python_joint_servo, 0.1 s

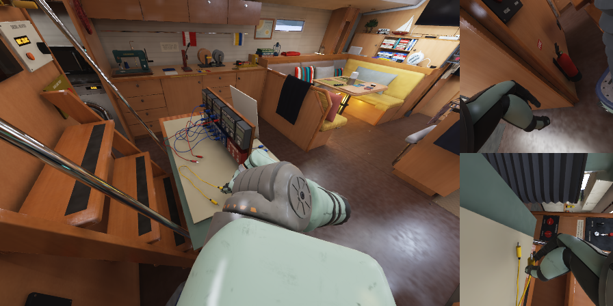R joints -44 31 38 110 130 -89 -113, 164 -471 902, 66 -7 -75, 11 99 0, 2, tips 13 29 104, 13 49 106, 6 38 53. L joints -27 31 -25 74 5 2 18, 129 338 590, 0 0 -100, -99 17 0, 13, tips 13 -21 105, 13 -57 105, 5 -37 62. Torso joints 332. Base. Head -72 40. Camera 37 -82 1471, 20 -73 -66, -95 -30 4
right.servo_j([-0.772, 0.540, 0.668, 1.920, 2.273, -1.549, -1.973])
right.gripper.move(0.002)
right.move_thumb(0.013, 0.029, 0.104)
right.move_index(0.013, 0.049, 0.106)
right.move_middle(0.006, 0.038, 0.053)
left.servo_j([-0.473, 0.543, -0.431, 1.283, 0.089, 0.038, 0.317])
left.gripper.move(0.013)
left.move_thumb(0.013, -0.021, 0.105)
left.move_index(0.013, -0.057, 0.105)
left.move_middle(0.005, -0.037, 0.062)
torso.move(0.332)
base.move(0.000, 0.000, 0.000)
head.move(-1.264, 0.703)

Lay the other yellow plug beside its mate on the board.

right.servo_j([-0.770, 0.621, 0.612, 1.821, 2.413, -1.730, -2.109])
right.gripper.move(0.000)
right.move_thumb(0.014, 0.041, 0.100)
right.move_index(0.015, 0.037, 0.102)
right.move_middle(0.006, 0.037, 0.053)
left.move_middle(0.005, -0.037, 0.063)
